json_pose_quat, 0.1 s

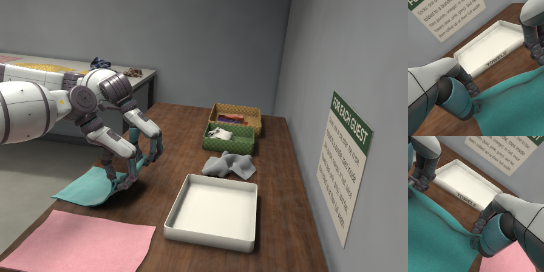R 882 -92 890, 0 0 -100, 100 -4 0, 2, tips 22 47 151, 29 69 154, 6 69 153. L 905 88 889, 0 -1 -100, -100 9 0, 2, tips 22 -47 152, 29 -70 154, 6 -69 154. Base. Camera 1212 -1054 1402, -9 94 -33, 99 13 9
{"right": {"position": [0.882, -0.092, 0.890], "rotation": [0.000, -0.720, -0.694, 0.002], "gripper": 0.002, "thumb": [0.022, 0.047, 0.151], "index": [0.029, 0.069, 0.154], "middle": [0.006, 0.069, 0.153]}, "left": {"position": [0.905, 0.088, 0.889], "rotation": [0.004, 0.675, -0.738, 0.001], "gripper": 0.002, "thumb": [0.022, -0.047, 0.152], "index": [0.029, -0.070, 0.154], "middle": [0.006, -0.069, 0.154]}, "base": [0.000, 0.000, 0.000]}

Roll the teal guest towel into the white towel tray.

{"right": {"position": [0.886, -0.092, 0.895], "rotation": [-0.003, -0.717, -0.697, -0.001], "gripper": 0.000, "thumb": [0.022, 0.053, 0.149], "index": [0.029, 0.063, 0.151]}, "left": {"position": [0.908, 0.088, 0.894], "rotation": [0.002, 0.675, -0.738, 0.002], "gripper": 0.000, "thumb": [0.023, -0.055, 0.150], "index": [0.029, -0.062, 0.151], "middle": [0.006, -0.067, 0.152]}}
